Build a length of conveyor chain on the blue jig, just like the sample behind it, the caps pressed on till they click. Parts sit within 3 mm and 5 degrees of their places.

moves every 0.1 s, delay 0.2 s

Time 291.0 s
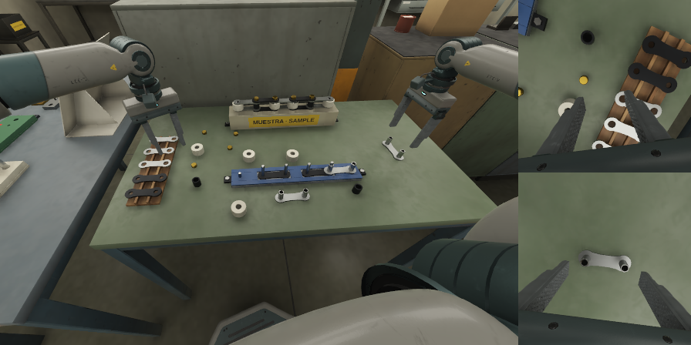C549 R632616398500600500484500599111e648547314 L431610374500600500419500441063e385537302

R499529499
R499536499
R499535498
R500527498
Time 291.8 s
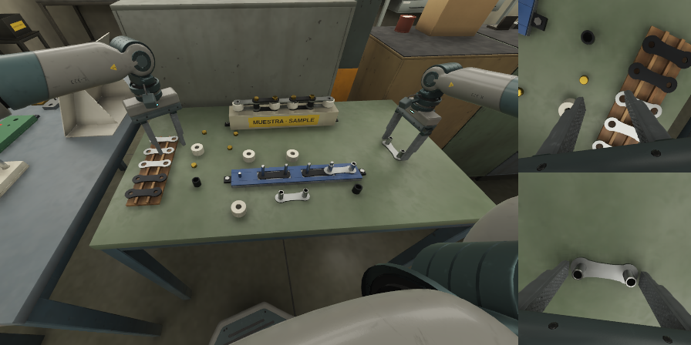C549 R632632398501600500484500599092e648550315 L431610374500600500419500441063e385537302

hold
R499497499
R499491499500499500500
R498481498500497500500
R493466496501493500500
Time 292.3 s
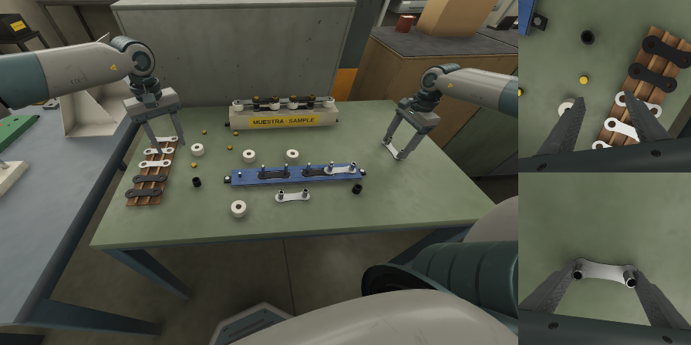C549 R632631398500600500484500599092e647550315 L431610374500600500419500441063e385537302

R485454493500489500500
R468452488500483500500
R450458482500478500500
R435472477500473500500
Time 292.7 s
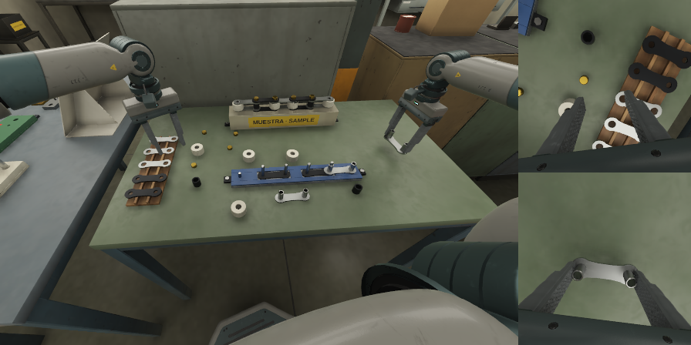C549 R626618396500600500470500595092e648549313 L431610374500600500419500441063e385537302

R427484474499469500500e493491510
R423492473499466501500e490489515
R422496472499464501500e487488519
R422498472499463501500e484485522
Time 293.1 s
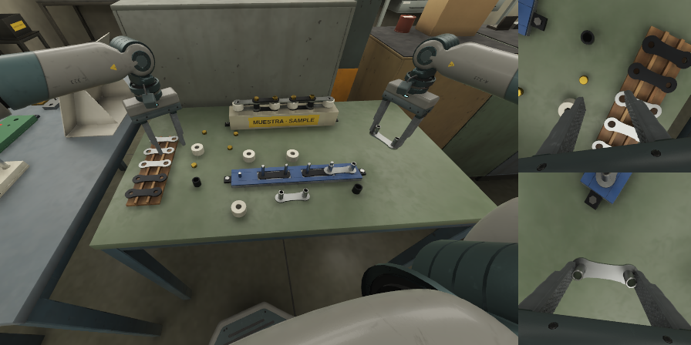C549 R602612388501600501439500579092e648547315 L432610374500600500419500441063e385537302

R421498472499462501500e479486528
R421497472499463501500e474482532
R420498471499463501500
R420498471499465501500
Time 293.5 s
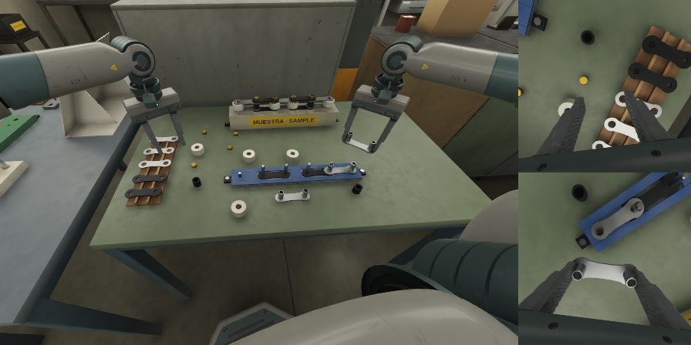C549 R577612379501600501412500547092e642542322 L432610374500600500419500441063e385537303

R421499471499467501500
R423499472499470501500e454480541
R426499474499474501500
R436501477499479501500
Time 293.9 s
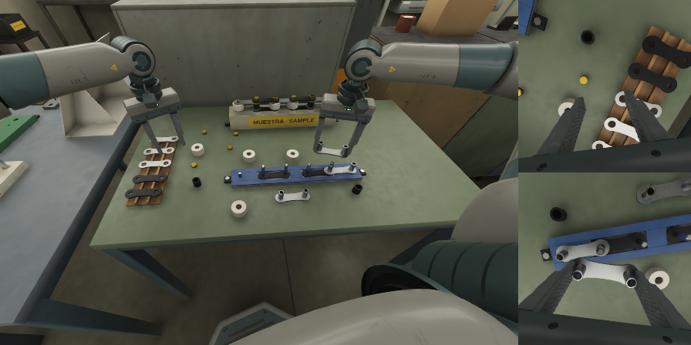C549 R552612371501600500401501512092e630536334 L432610374500600500419500441063e385537302

R448503481500485501500
R464506486500490501500
R477507491
R489506494
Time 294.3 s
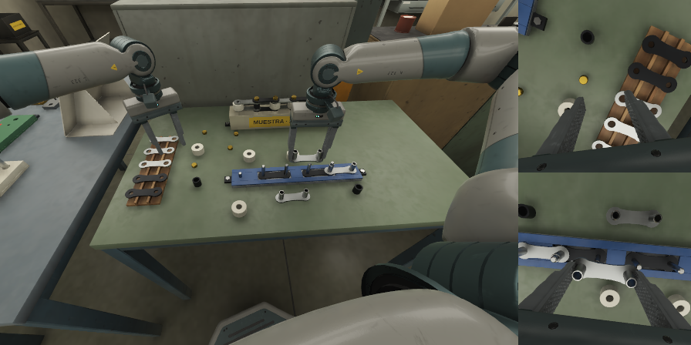C549 R537613366500600500400500495092e618532344 L432610374500600500419500441063e386537302

R495503497500499500500
R498500498500499500500
hold
hold
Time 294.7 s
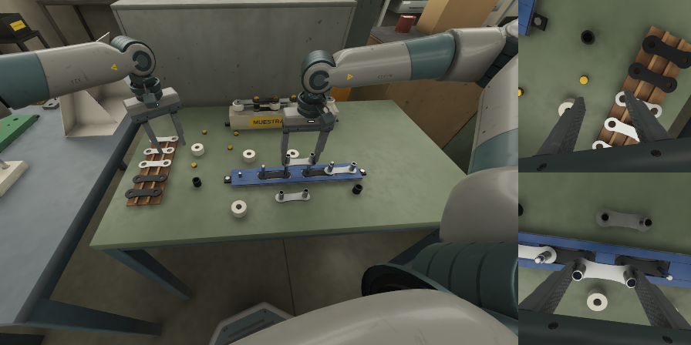C549 R534615365500600500400500493092e615532346 L432610374500600500419500441063e385537302

hold
R499499499
R499501499
R499503499
R500504499
R500505499
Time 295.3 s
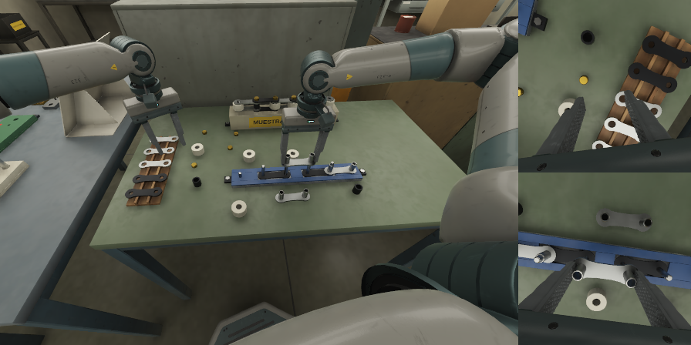C549 R534615365500600500400500493092e615532346 L432610374500600500419500441063e385537302

R500505499
R499506499
R499506499
R499506498e495501503
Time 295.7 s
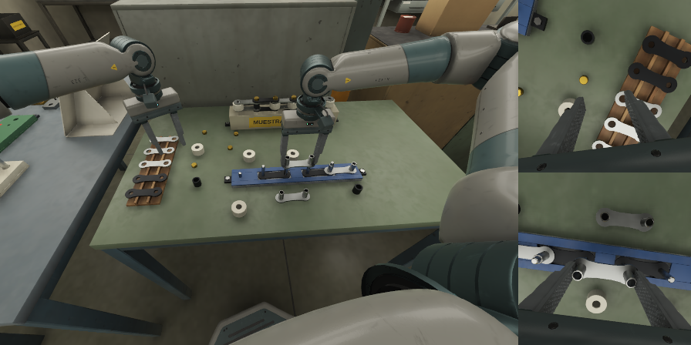C549 R534617365500600500400500493092e615534346 L432610374500600500419500441063e385537303

R499506498e497499502
R500506498e497501502
R500506499
R500506499
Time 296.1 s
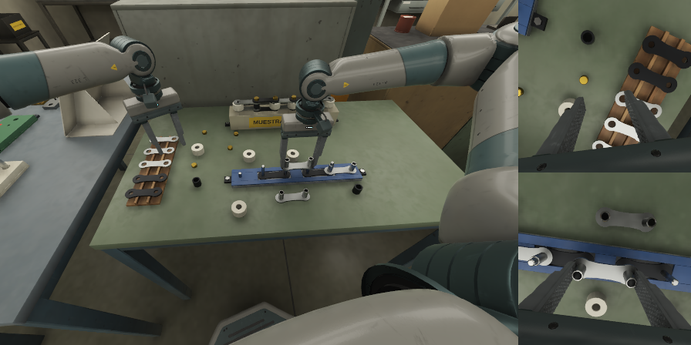C549 R534620365500600500400500493092e615534347 L432610374500600500419500441063e385537302

R500506499
R499506499
R499505499
R499505499
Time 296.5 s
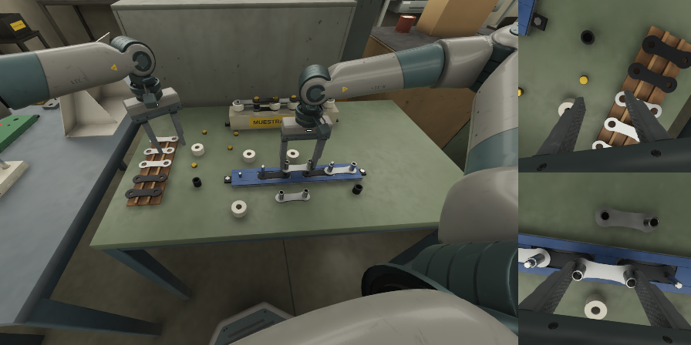C549 R534623365500600500400500493092e614535347 L432610374500600500419500441063e385537302

R500506499
R500506499
R500506499
R499506499
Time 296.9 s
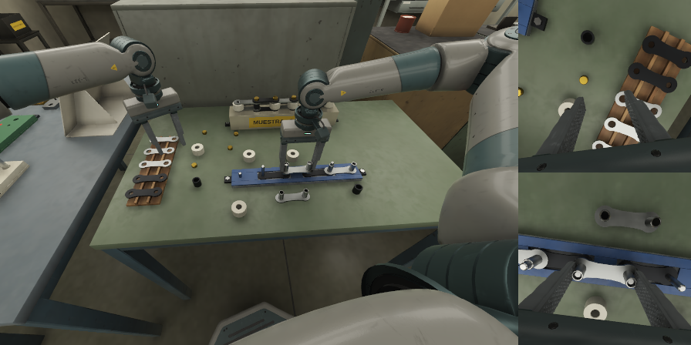C549 R534625365500600500400500493092e614536347 L432610374500600500419500441063e385537303

R499506498
R499505498
R500503498
hold
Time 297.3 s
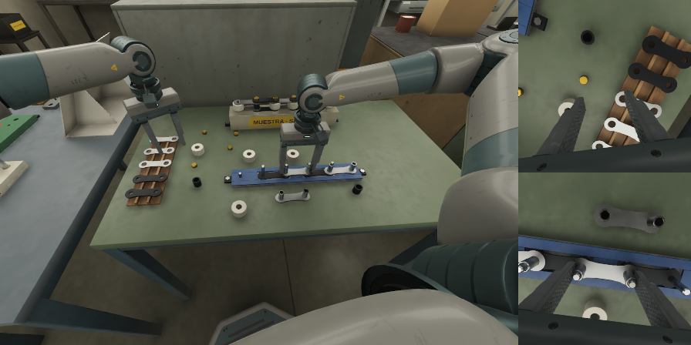C549 R534628365500600500400500493092e614538348 L432610374500600500419500441063e385537302

hold
R500500499500500500510
hold
hold
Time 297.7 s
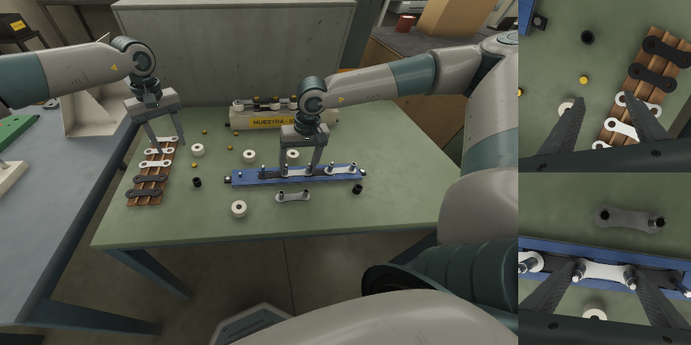C549 R534628365500600500400500493092e614538348 L432610374500600500419500441063e385537303

hold
R499497499
R499489499
R499478496
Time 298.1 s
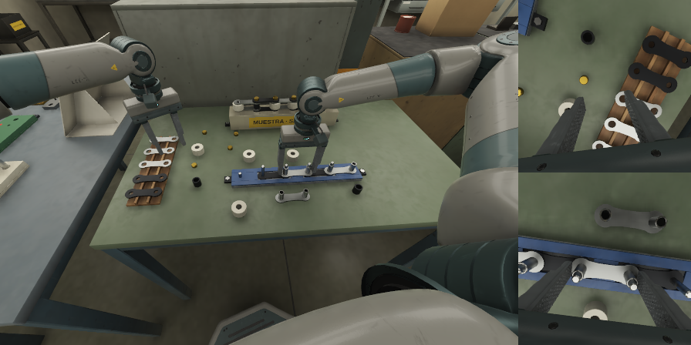C549 R534628365500600500400500493102e614538348 L432610374500600500419500441063e385537303

R497463487e500482496
R494457473
R489466455500499500500
R487481443500498500509
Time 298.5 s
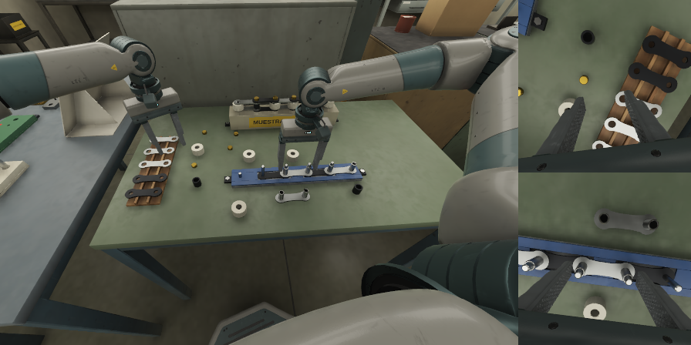C549 R533617360500600500400500493102e615533346 L432610374500600500419500441063e385537302

R488497446499498500500
R491506459499498500500e488497507
R495507476e490498505
R497504488e494498503
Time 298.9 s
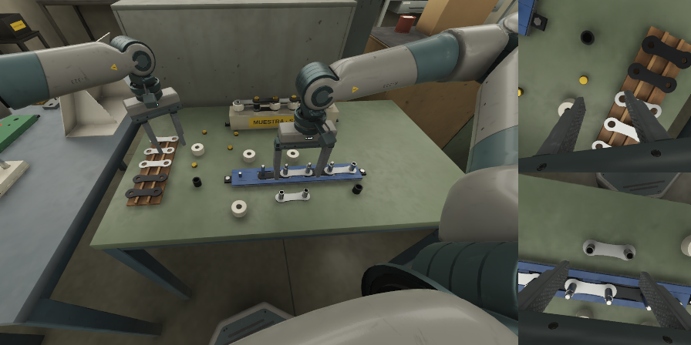C549 R530615346500600501400500491111e613530347 L432610374500600500419500441063e385537303

Re497502502
hold
hold
hold
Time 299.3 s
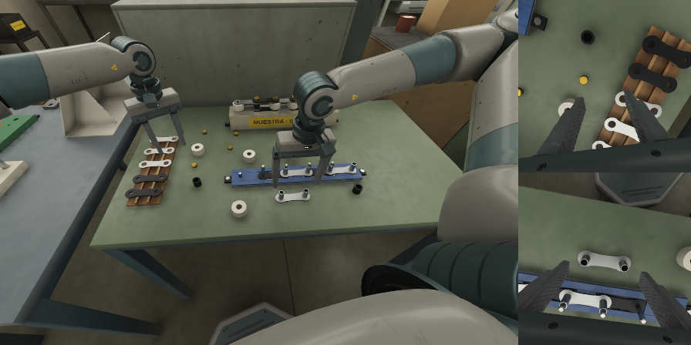C549 R529617343500600500400500490111e611530348 L432610374500600500419500441063e385537303

hold
R500508499
R500518499
R500531499
R500537499
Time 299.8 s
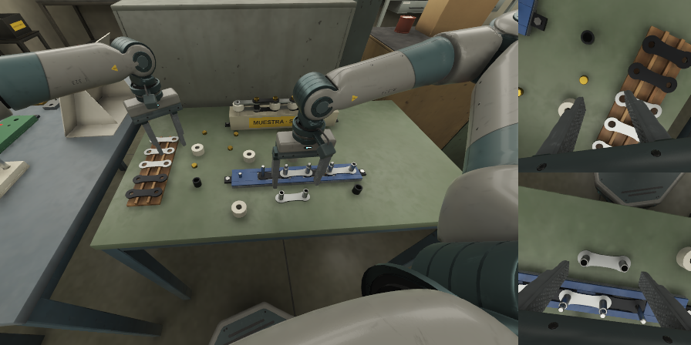C549 R529618343500600500400500490111e611532348 L432611374500600500419500441063e385537303

R499535498e493518507
R500527498
R499516498
R500507498501500499469
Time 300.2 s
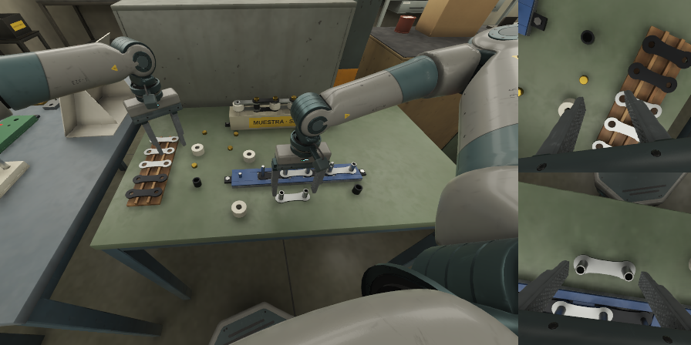C549 R529629343500600499400500490111e610538350 L432610374500600500419500441063e385537302

hold
R499499499
R499499499500500500500
R499498499
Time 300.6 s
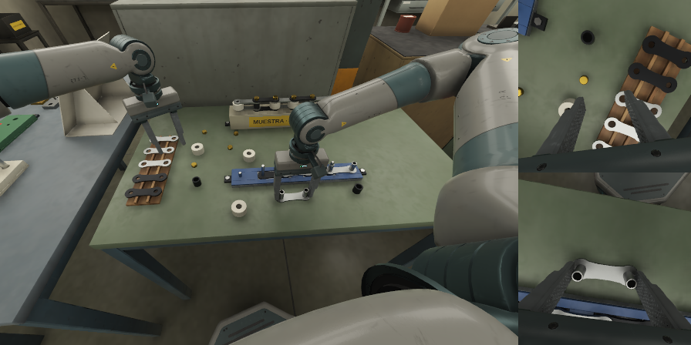C549 R529632343501600500400501490092e609538351 L432610374500600500419500441063e385537303

R499491499
R498481500
R493465503
R486453507
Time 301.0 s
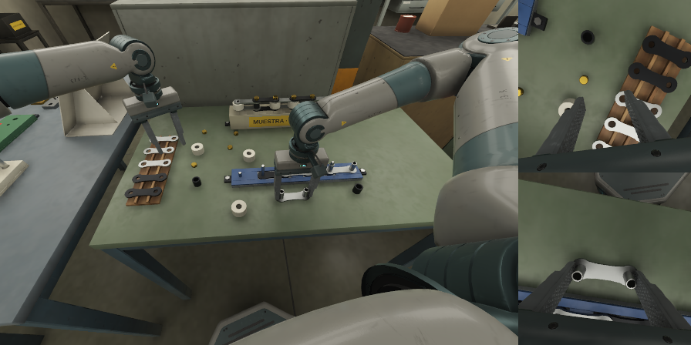C549 R529630343500600500400500490092e609537351 L432610374500600500419500441063e385537302

R469451516500501500500e472470508
R453458525e456470515
R439472533e441477521
R435485535
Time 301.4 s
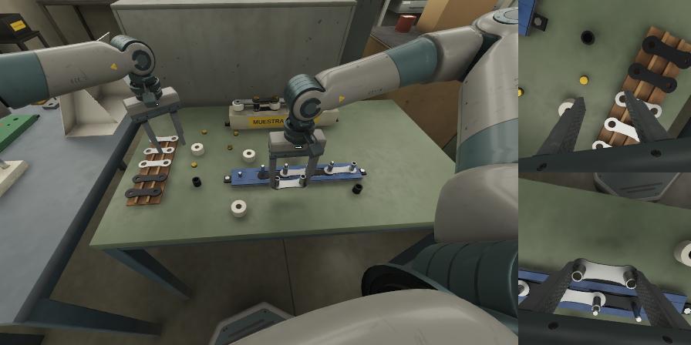C549 R521616348501600500400501491092e602529352 L432610374500600500419500441063e385537303

R441494532
R452499526
R467503517
R480507510501501501500
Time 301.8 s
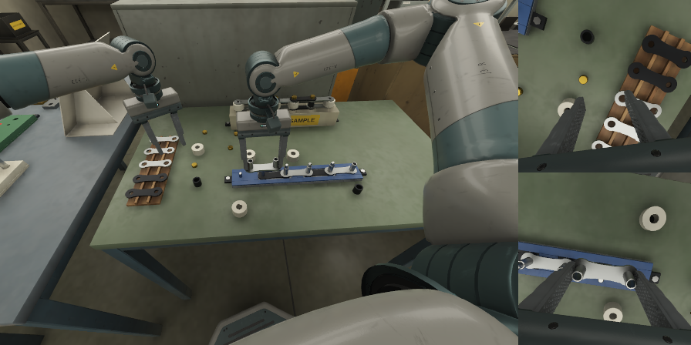C549 R502612359501600499400501491092e584525358 L432610374500600500419500441063e386537302

hold
R496503502
hold
hold
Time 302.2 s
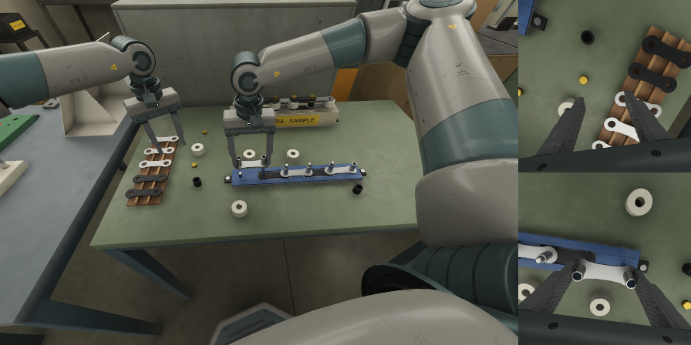C549 R496614361500600500400500492092e579527360 L432610374500600500419500441063e386537302

hold
hold
hold
hold
R501499499
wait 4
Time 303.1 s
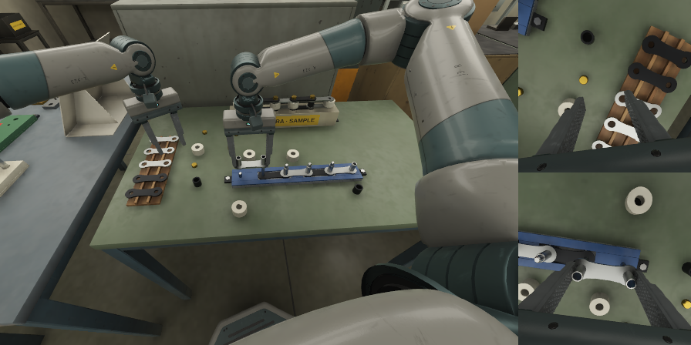C549 R496614362500600500400500492092e579527360 L432610374500600500419500441063e386537302

R500500498
R500501498500499500500
R499503498
R499504499
R500505499
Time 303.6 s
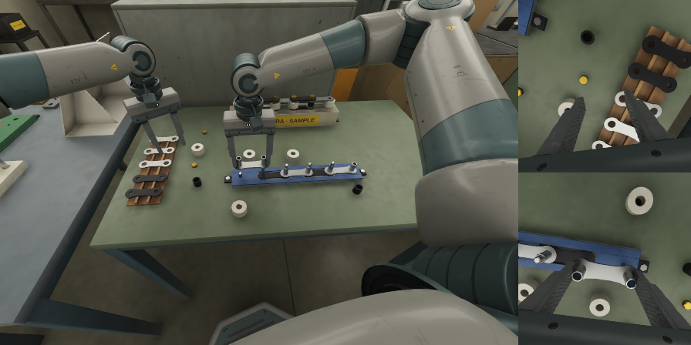C549 R496615361500600500400500491092e579528360 L432610374500600500419500441063e386537302

R500506499
R500506498
R500506499
R500506499
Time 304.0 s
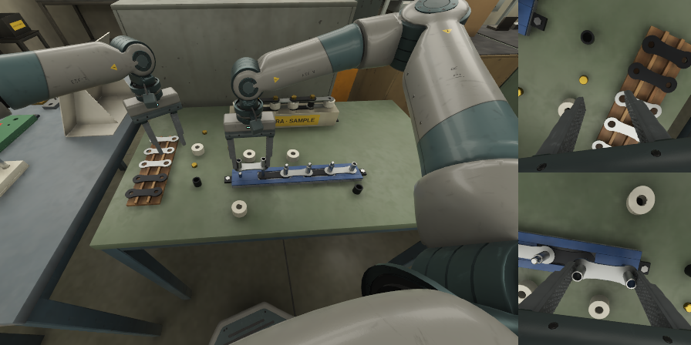C549 R496618361500600500400500491092e578529361 L432610374500600500419500441063e386537302

R500506499
R500506499e497502501
R500506499
R500506499
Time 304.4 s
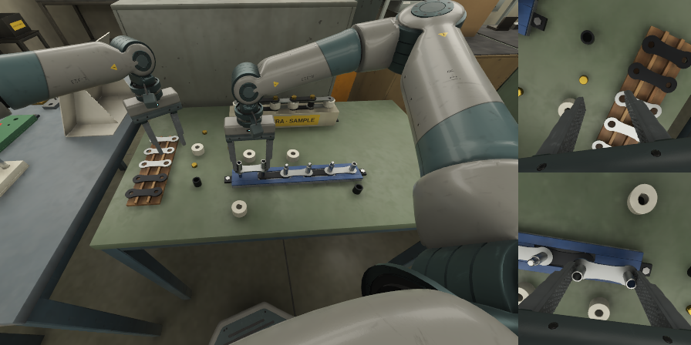C549 R496620362500600500400500491092e578530361 L432610374500600500419500441063e386537302

R500506498
R500506498
R500506498
R500506499
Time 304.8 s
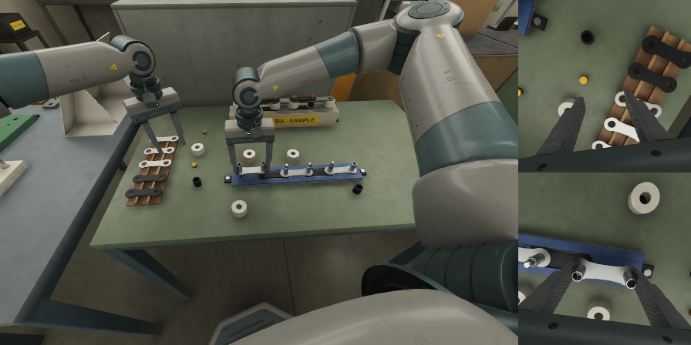C549 R496622361500600500400500491092e578531361 L432610374500600500419500441063e386537302

R500506499
R500506499
R500506499
R500506499
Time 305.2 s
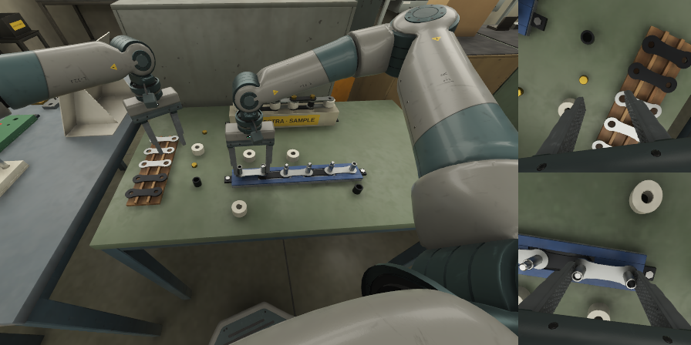C549 R496625362500600500400500491092e577532361 L432610374500600500419500441063e386537302

R500506499
R500506499
R500504499
hold
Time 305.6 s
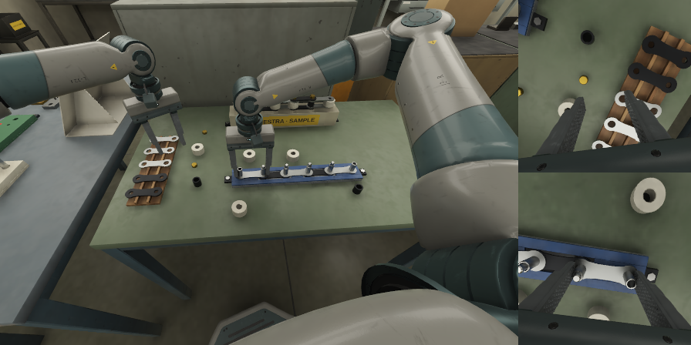C549 R496628362500600500400500491092e577534362 L432610374500600500419500441063e386537302

hold
R500501499500500500510
hold
R500500499
hold
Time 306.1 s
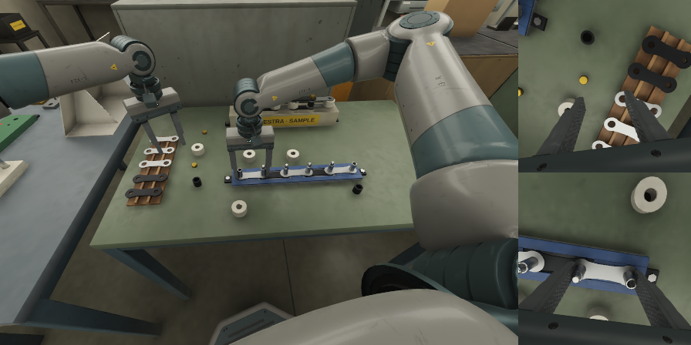C549 R496628362500600500400500491102e577535362 L432610374500600500419500441063e386537303

hold
R500493498
R500485499
R499472501
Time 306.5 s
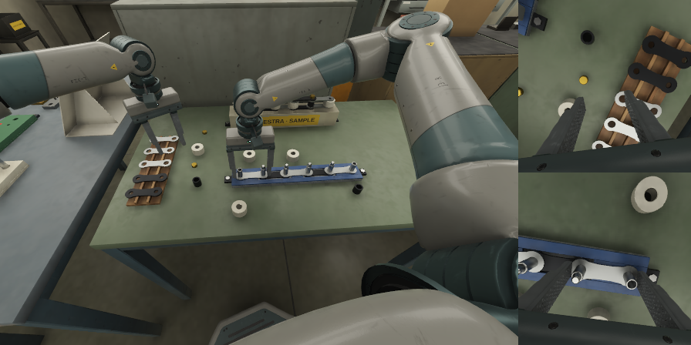C549 R496627361500600500400500491102e577534362 L432610374500600500419500441063e386537302

R499462506e501481496
R497463523e498483497
R494470543500499500500e493490499
R493483554e488500502
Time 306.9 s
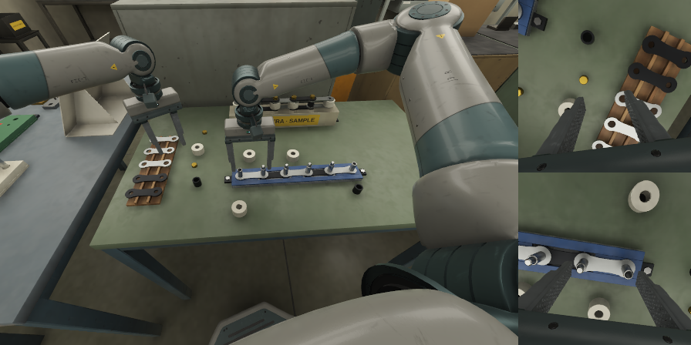C549 R496618364500600500400500491102e578529361 L432610374500600500419500441063e386537303

R493494556500498500460e485506504
R495503545
R496507532
R498507517
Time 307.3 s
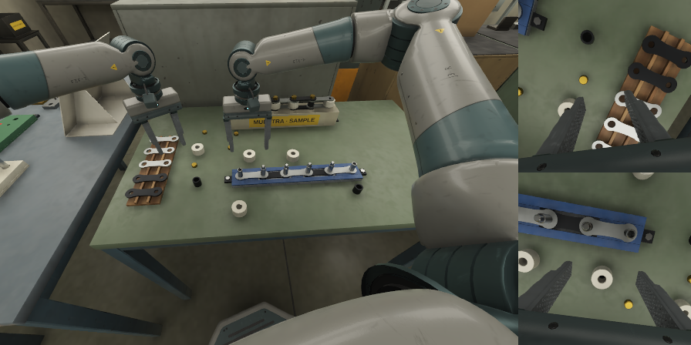C549 R494615383500600499401500489062e574529361 L432610374500600500419500441063e386537302

hold
hold
hold
hold
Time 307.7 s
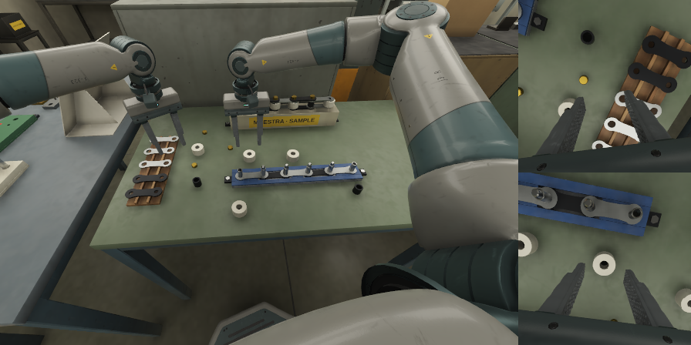C549 R493616386500600500401500489062e573531362 L432610374500600500419500441063e386537302

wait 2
R500508499
R500519500
R500533500
R500540500
R500537499
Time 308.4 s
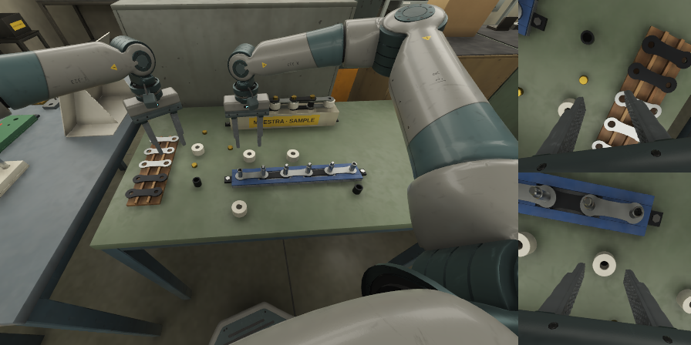C549 R493622387500600500401500489062e572534363 L432610374500600500419500441063e386537302

R500528499
R500516498
R500507498501500500470
R500502498
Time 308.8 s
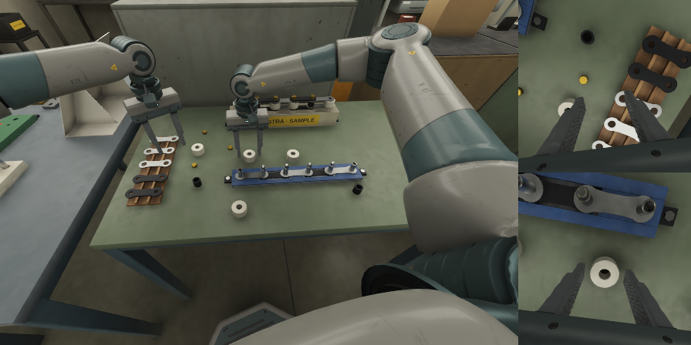C549 R493632387500600499401500489062e571540364 L432610374500600500419500441063e386537302

hold
hold
R500499499
R500492499
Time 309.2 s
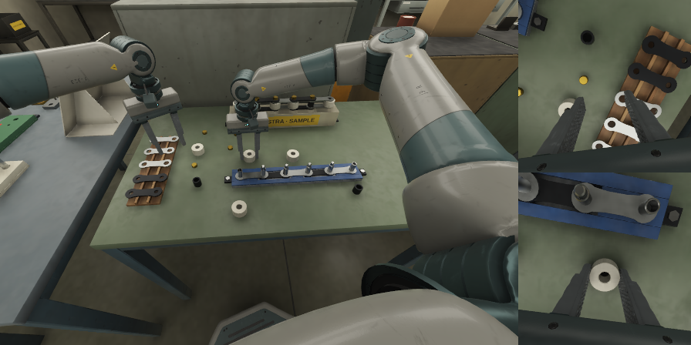C549 R493633387500600500401500489043e571541364 L432610374500600500419500441063e386537302

R502481498
R507464496e508480496
R517452491e520472492
R536451483
R554460475
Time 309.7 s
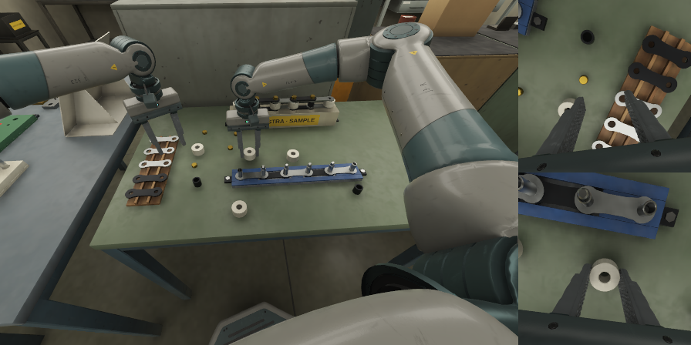C549 R495626386500600500401500489043e575535362 L432610374500600500419500441063e386537302

R569474470
R575486467
R577493466e575503468
R575497466e571507465
